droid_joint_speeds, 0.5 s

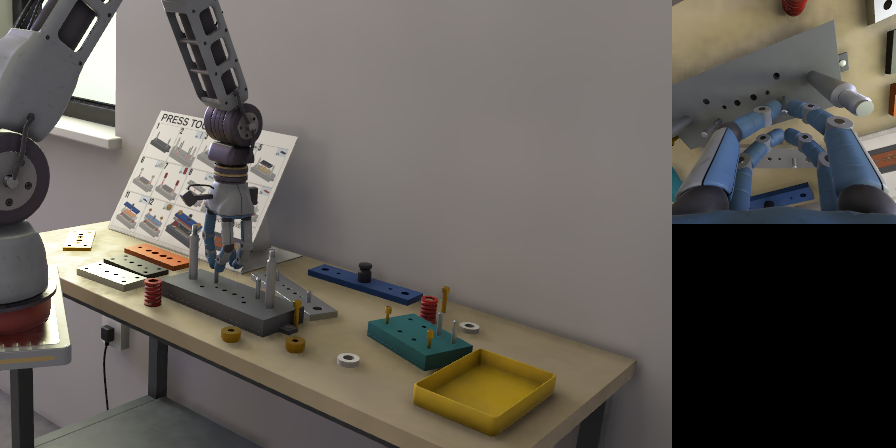R joints -28 27 125 1 27 -76, 674 208 869, 0 1 -100, -21 98 1, 4, tips 18 -9 147, 18 10 147, -18 6 146, -18 -6 146. Torso joints 395. Camera 324 -1136 1308, 37 89 -25, 93 -36 8

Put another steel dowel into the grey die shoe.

[0.00, 0.03, 0.01, 0.00, -0.04, 0.00, 1.00, 0.000, -0.006, 0.003, 0.000, 0.008, 0.004, 0.000, 0.004, 0.002, 0.000, -0.004, 0.002, 0.000]
